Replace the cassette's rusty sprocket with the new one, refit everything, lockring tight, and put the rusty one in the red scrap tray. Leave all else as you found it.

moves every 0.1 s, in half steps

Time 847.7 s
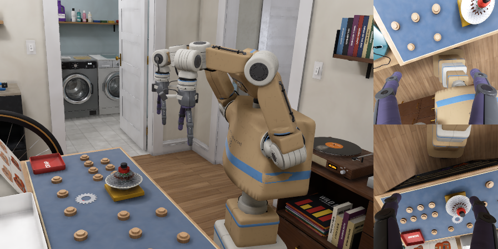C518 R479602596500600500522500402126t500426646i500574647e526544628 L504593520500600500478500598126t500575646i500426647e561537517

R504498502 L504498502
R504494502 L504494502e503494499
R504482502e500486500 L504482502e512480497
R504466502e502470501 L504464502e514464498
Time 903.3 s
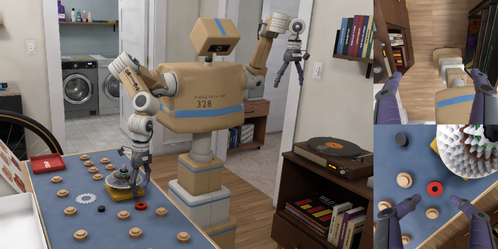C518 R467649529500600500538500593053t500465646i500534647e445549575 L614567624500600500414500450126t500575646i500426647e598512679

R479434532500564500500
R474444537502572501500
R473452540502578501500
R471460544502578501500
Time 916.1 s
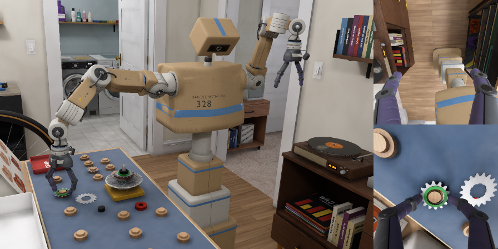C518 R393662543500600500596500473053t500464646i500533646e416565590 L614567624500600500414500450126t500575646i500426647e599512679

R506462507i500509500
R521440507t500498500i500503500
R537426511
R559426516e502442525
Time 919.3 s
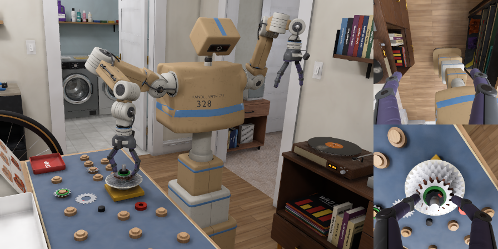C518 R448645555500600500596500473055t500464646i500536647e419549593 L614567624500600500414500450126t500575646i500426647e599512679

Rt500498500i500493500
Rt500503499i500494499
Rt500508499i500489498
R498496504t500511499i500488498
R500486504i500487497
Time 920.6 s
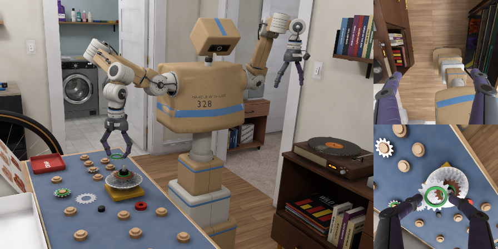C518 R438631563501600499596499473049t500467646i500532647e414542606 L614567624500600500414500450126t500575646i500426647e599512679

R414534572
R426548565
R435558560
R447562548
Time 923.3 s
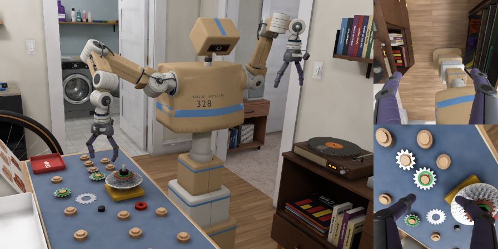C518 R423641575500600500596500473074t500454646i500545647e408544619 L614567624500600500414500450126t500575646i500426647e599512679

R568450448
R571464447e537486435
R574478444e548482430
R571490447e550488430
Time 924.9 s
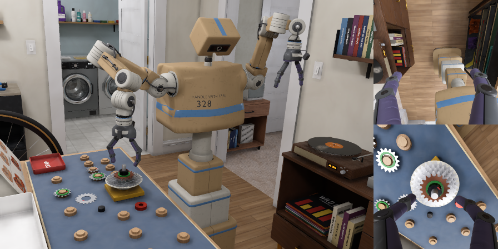C518 R448637555500600500596500473074t500454646i500545647e420544596 L614567624500600500414500450126t500575646i500426647e599512679

R501542503
R501530503
R500520504
R500514504
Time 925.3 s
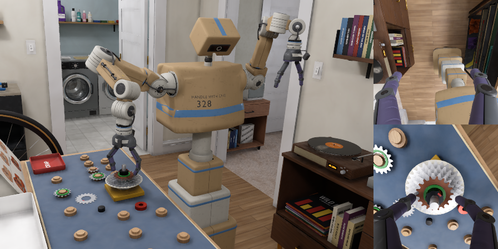C518 R448645555500600500596500473074t500454646i500545647e420548594 L614567624500600500414500450126t500575646i500426647e599512679

R501508503
hold
R501496503
hold
Rt500505500i500495500
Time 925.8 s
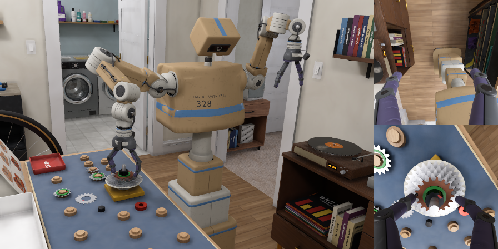C518 R448646555500600500596500473074t500454646i500545647e420549593 L614567624500600500414500450126t500575646i500426647e599512679

hold
Rt500505500i500495500
Rt500505500i500495500
Rt500505500i500495500
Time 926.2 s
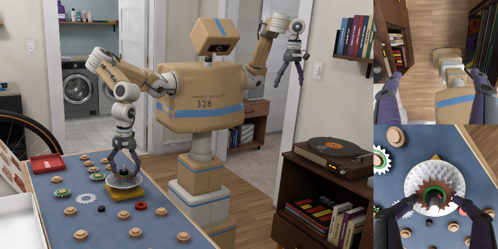C518 R448646555500600500596500473063t500460646i500539647e420549593 L614567624500600500414500450126t500575646i500426647e599512679

Rt500505500i500495500
Rt500505500i500495500
Rt500505500i500495500
Rt500500499i500495500
Ri500495500
Rt500515497i500479495
Rt500530492i500459485
Rt500542484i500446471
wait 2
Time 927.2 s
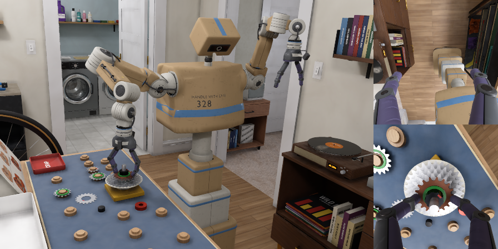C518 R448646555500600500596500473056t500463646i500535647e420549593 L614567624500600500414500450126t500575646i500426647e599512679

R500486504
R500476504
R501466503
R501460503
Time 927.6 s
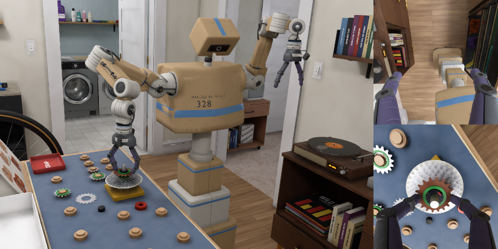C518 R448642555500600500596500473055t500463646i500535647e420547594 L614567624500600500414500450126t500575646i500426647e599512679

R501444503
R495434506
R468444522
R437466537
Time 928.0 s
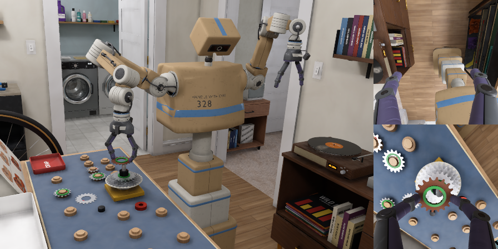C518 R444631557500600499596500473056t500463646i500535647e419542600 L614567624500600500414500450126t500575646i500426647e599512679

R413486550e458498567
R405500557
R402510558
R403518557
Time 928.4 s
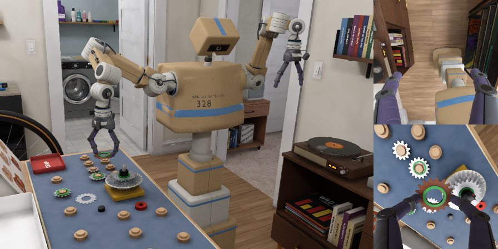C518 R425632568501600499596499473055t500463646i500535647e410542615 L614567625500600500414500450126t500575646i500426647e599512679

R403522557
R402524558
R402524558
R402524558
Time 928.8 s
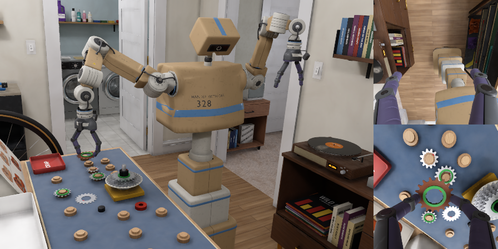C518 R404638579501600500596499473055t500463646i500535647e407542627 L614567624500600500414500450126t500575646i500426647e599512679

R402524558
R405524557
R404522555
R404524555
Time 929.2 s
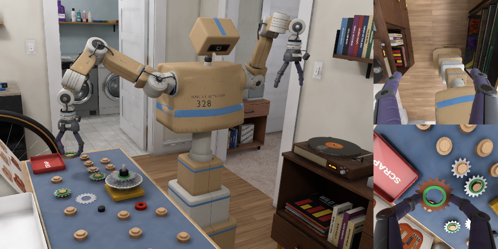C518 R384644590501600500596499473055t500463646i500535647e405543633 L614567624500600500414500450126t500575646i500426647e599512679

R406524556
R405524557
R406522556
R412522552
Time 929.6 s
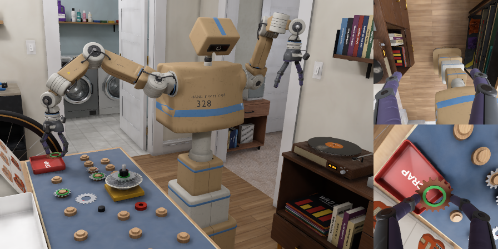C518 R364650601501600500596499473055t500463646i500535647e403548633 L614567624500600500414500450126t500575646i500426647e599512679

R428516542
R451510530
R475504517
hold
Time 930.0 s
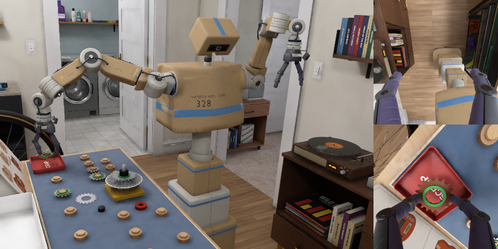C518 R355652606501600500596499473055t500463646i500535647e401554632 L614567624500600500414500450126t500575646i500426647e599512679

R501496503
hold
R501500503t500539485i500448474
R501512503t500533489i500455481
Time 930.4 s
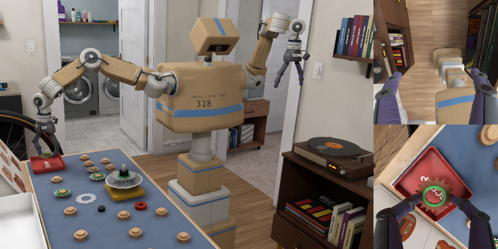C518 R355652607500600500596500473055t500463646i500535647e401554632 L614567624500600500414500450126t500575646i500426647e599512679

R504524502t500526493i500463487
R504534500t500520496i500473492
R505536503t500516497i500477494
R504530502t500514498i500480496
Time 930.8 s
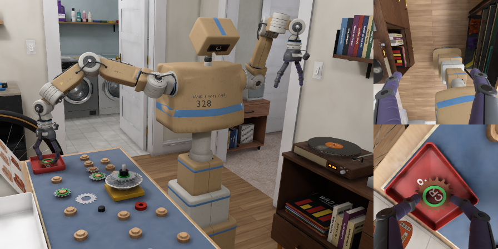C518 R356660606500600500596500473056t500463646i500535647e399558631 L614567624500600500414500450126t500575646i500426647e599512679

R503520503t500513498i500483496
R503514503t500511499i500485497
R503512503i500486497
Rt500510498i500487497
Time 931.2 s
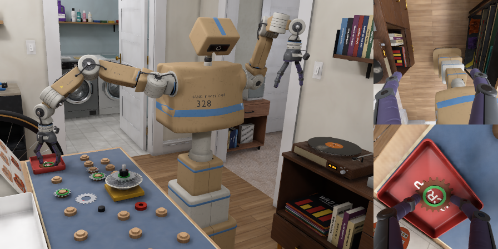C518 R356663606500600500596500473056t500463646i500536647e399561631 L614567624500600500414500450126t500575646i500426647e599512679

Rt500509498
Ri500488498
hold
Rt500508499
Rt500506500i500492499
Rt500501500i500499500
Rt500497500i500504500
Rt500496500
Ri500505500
Rt500496500i500505500
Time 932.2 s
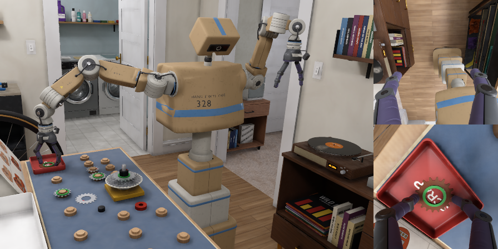C518 R356664606500600500596500473062t500460646i500539646e399561631 L614567624500600500414500450126t500575646i500426647e599512679

R501498503i500504500
hold
R500494504
R500492504
R500492504i500499500
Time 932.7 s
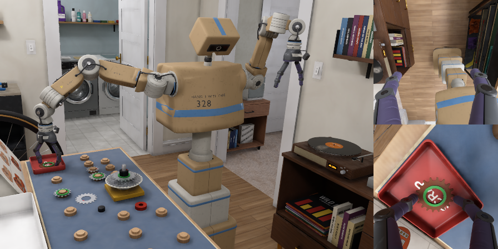C518 R356663607500600500596500473067t500458646i500542646e399561631 L614567624500600500414500450126t500575646i500426647e599512679

Rt500501500
Rt500502500
Ri500499500
Rt500506500i500494500
Rt500512500i500488500
Rt500512500i500488500
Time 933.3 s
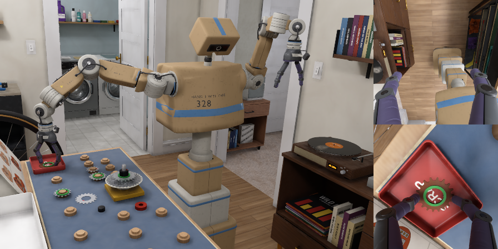C518 R356663607500600500596500473056t500464646i500536647e399561631 L614567624500600500414500450126t500575646i500426647e599512679

Rt500512500i500488500
Rt500512500i500488500
Rt500512500i500488500
Rt500507500i500488500
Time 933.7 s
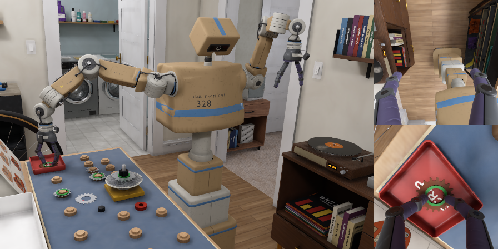C518 R356663607500600500596500473027t500479646i500523647e399561631 L614567624500600500414500450126t500575646i500426647e599512679

Rt500503499i500495499
R501496503t500504498i500493497
R501480503
R504460500t500505498i500493497
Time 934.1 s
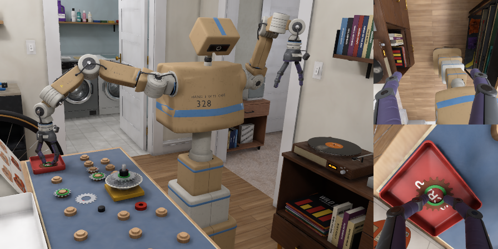C518 R356662607500600500596500473027t500479646i500522647e399560631 L614567624500600500414500450126t500575646i500426647e599512679

R515440487500508500500
R530436470500520500500
R547454447500534500500
R561480429500544500500
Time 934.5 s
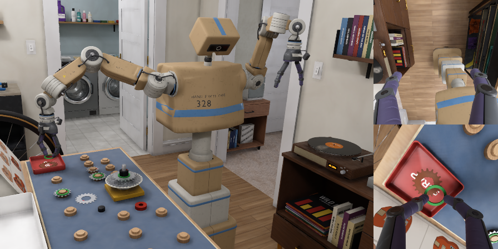C518 R361651600499600500592500460027t500479646i500522647e401552631 L614567625500600500414500450126t500575646i500426647e599512679

R567496421501548498500
R568498419499548497500
R569498422498548499500
R570498420498550499500
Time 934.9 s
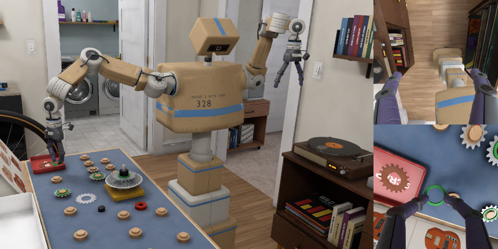C518 R375650583500600500573500432027t500479646i500522647e401554626 L614567624500600500414500450126t500575646i500426647e599512679

R569498422500550500500
R568498419500550500500
R568498419500548500500
R567496421498548499500e516532432
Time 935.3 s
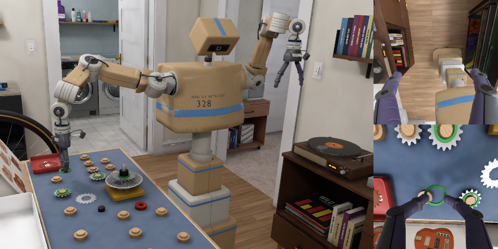C518 R389651566499600500545501411027t500479646i500522647e402560615 L614567624500600500414500450126t500575646i500426647e599512679

R570496420498548499500e524526429
R566498425498546499500e528528429
R554500441500538500500e525532441
R538498460498526499500e520528456
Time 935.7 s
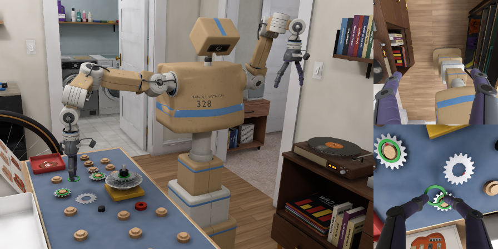C518 R402651550500600501515501401027t500479646i500522647e407566601 L614567624500600500414500450126t500575646i500426647e599512679

R530494468498520499500e519524465
R526494472498518499500e520516467
R526496472498520499500e524498467
R530496470498520499500e527480471
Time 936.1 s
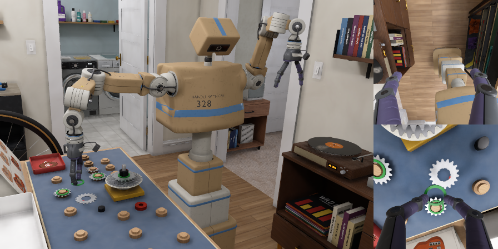C518 R407651544500600501500501400027t500479646i500522647e411568595 L614567624500600500414500450126t500575646i500426647e599512679

R527496475498514499500e529472471
R517496488498508499500
hold
hold
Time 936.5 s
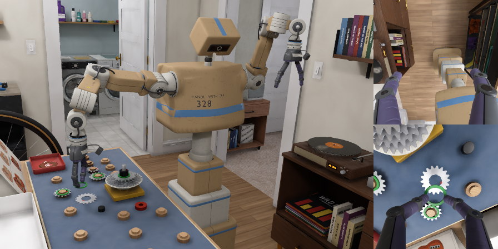C518 R411651540500600500492500400027t500479646i500522647e415565591 L614567624500600500414500450126t500575646i500426647e599512679

hold
hold
R505502504500514500500
R509508504500530500500e504500495
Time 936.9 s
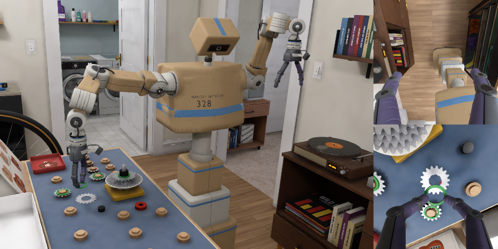C518 R411651540500600500489500401027t500479646i500522647e415565591 L614567624500600500414500450126t500575646i500426647e599512679

R513512506500538500500e504500495
R513510506500540500500
R510510507500540500500
R511512505500538500500
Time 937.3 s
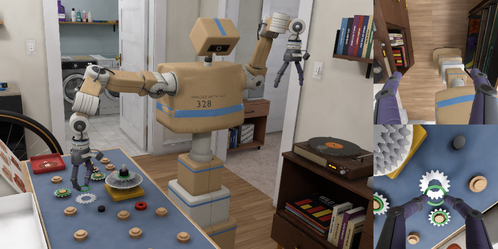C518 R413654540500600500462501408027t500479646i500522647e415566591 L614567624500600500414500450126t500575646i500426647e599512679

R509514504498534499500
R509518504498528499500
R506524505500518500500i500494498
R504528506
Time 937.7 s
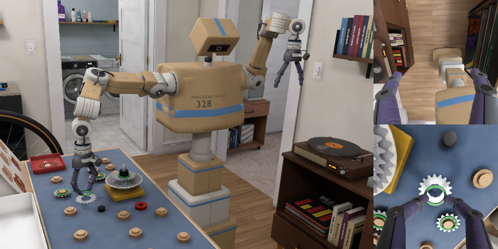C518 R415659540500600500444501417027t500479646i500522647e415568590 L614567624500600500414500450126t500575646i500426647e599512679

R502524505
R501518503
R501508503
hold
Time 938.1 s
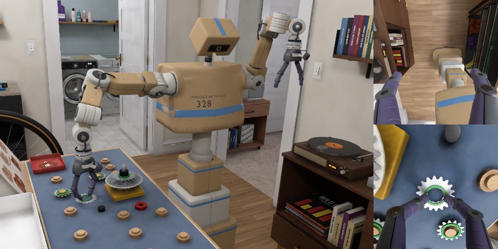C518 R415664540500600501444501417027t500479646i500523647e416569589 L614567624500600500414500450126t500575646i500426647e599512679

hold
hold
Rt500502499i500496499
Rt500491500i500506500
Rt500480500i500518500
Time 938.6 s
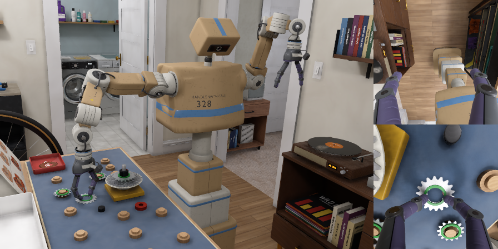C518 R415664540500600500444501417032t500475646i500524646e416569589 L614567624500600500414500450126t500575646i500426647e599512679

Rt500476500i500523500
Rt500483500i500518500
hold
hold
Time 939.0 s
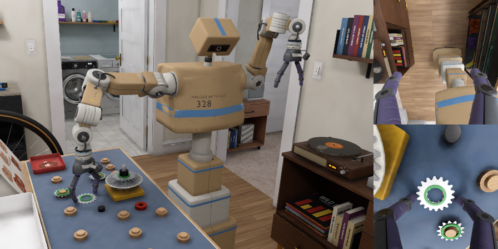C518 R415664540500600500444501417073t500455646i500545647e416569589 L614567624500600500414500450126t500575646i500426647e599512679

hold
R500498504
R503502503
R503502503
hold
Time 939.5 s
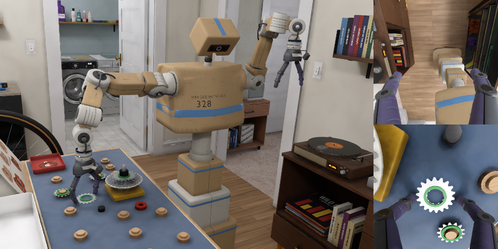C518 R415665540500600500444500417074t500455646i500545647e416569589 L614567624500600500414500450126t500575646i500426647e599512679

hold
Rt500512500i500488500
hold
Rt500512500i500488500
Rt500505500i500490500
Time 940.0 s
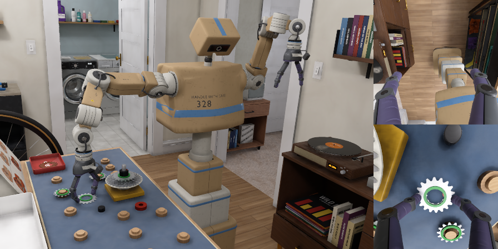C518 R415664540500600500444500417056t500464647i500537647e416569589 L614567624500600500414500450126t500575646i500426647e599512679

Rt500501500i500498500
R500498504t500505499i500492499
Rt500510498i500487498
Rt500512498i500484497
R500490504
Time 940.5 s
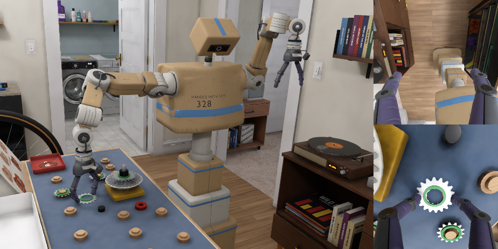C518 R415664540500600500444500417056t500464647i500536647e416569589 L614567624500600500414500450126t500575646i500426647e599512679

R500478504
R502456505
R504434506
R507420508499492502500e497466512
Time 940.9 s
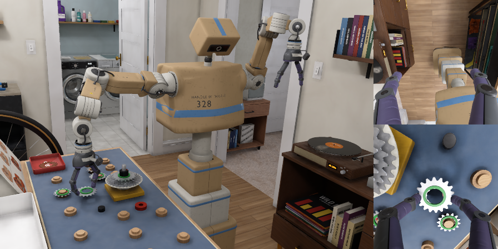C518 R415655540501600500444500417056t500464647i500536647e415568590 L614567624500600500414500450126t500575646i500426647e599512679

R515422511499480502500e504450511
R520432514500460500500e514432509
R524446515500438500500e519430507
R526452516500422500500e518440508
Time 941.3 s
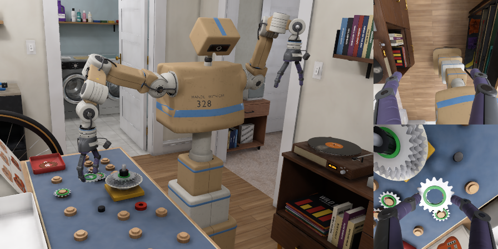C518 R420642542500600499476499403056t500464647i500536647e416555593 L614567624500600500414500450126t500575646i500426647e599512679

R531460519500418500500
R533464520500418500500
R535464519500418500500
R535468519502420501500
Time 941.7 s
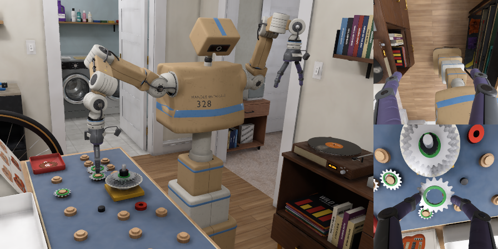C518 R426636545500600499534499406056t500464647i500536647e418547596 L614567624500600500414500450126t500575646i500426647e599512679

R539472520502418501500
R541476521500416500500
R541480521501418498500
R541484521501420498500
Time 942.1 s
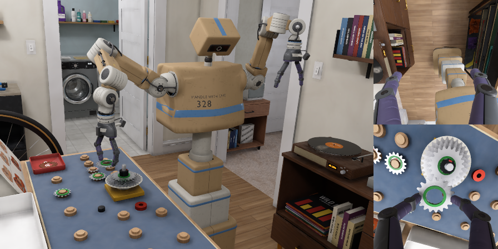C518 R435632548500600500581500441056t500464647i500536647e421541598 L614567624500600500414500450126t500575646i500426647e599512679

R543488522500420500500
R545490523500418500500
R546492524500416500500
R545496523500422500500
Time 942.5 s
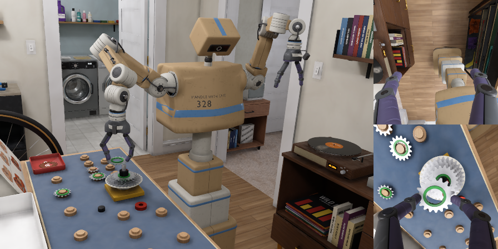C518 R444630553500600500600500497056t500464647i500536647e423537599 L614567624500600500414500450126t500575646i500426647e599512679

R539498520500432500500
R527498517501452498500
R515496509501476498500
hold
